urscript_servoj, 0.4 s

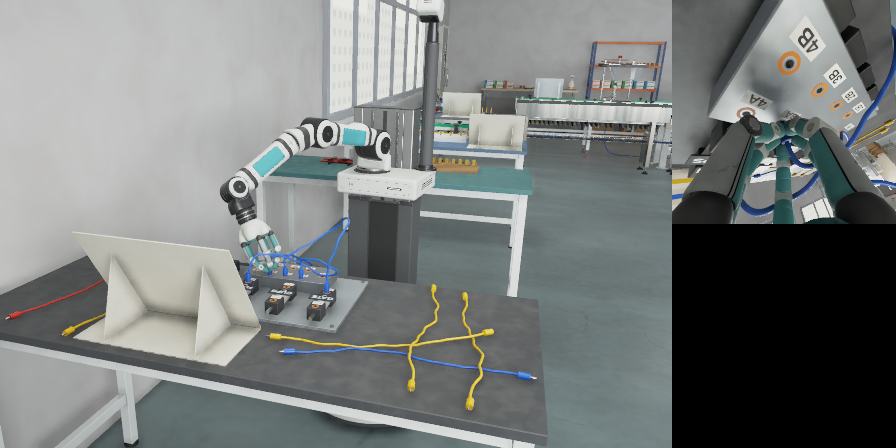R joints 13 71 44 30 72 -109, 786 -46 888, 5 48 -87, 9 87 48, 11, tips 0 -10 143, 11 -4 146, 11 10 145, -10 12 145, -11 -3 146. Torso joints 698. Base. Camera 2144 796 1499, -87 -40 -29, -42 91 1
servoj([0.2309, 1.2369, 0.7642, 0.5301, 1.2554, -1.8947])
rq_move(238)
set_thumb([0.000, -0.010, 0.143])
set_index([0.011, -0.004, 0.146])
set_middle([0.011, 0.010, 0.145])
set_ring([-0.010, 0.012, 0.145])
set_little([-0.011, -0.003, 0.146])
set_torso([0.698])
set_base([0.000, 0.000, 0.0000])

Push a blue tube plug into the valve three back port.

servoj([0.2310, 1.2468, 0.7506, 0.5323, 1.2612, -1.8931])
rq_move(186)
set_thumb([0.000, -0.030, 0.147])
set_index([0.030, -0.010, 0.147])
set_middle([0.019, 0.025, 0.146])
set_ring([-0.019, 0.026, 0.147])
set_little([-0.030, -0.010, 0.147])
set_base([0.000, 0.000, 0.0001])
